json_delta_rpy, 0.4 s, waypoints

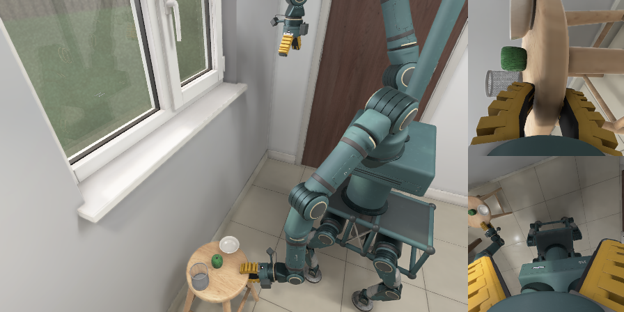R 465 12 1085, 0 0 -100, 0 -100 0, 87. L 336 538 375, 87 41 -27, -24 -11 -96, 28. Camera 62 1020 1336, 45 -68 -58, -83 -55 0

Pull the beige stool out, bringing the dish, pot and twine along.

{"right": {"position": {"x": -0.5, "y": -0.8, "z": -0.2}}, "left": {"position": {"x": -5.5, "y": -6.1, "z": 2.0}, "rotation": {"roll": -0.6, "pitch": 1.4, "yaw": 0.0}, "grip": 0.02}}
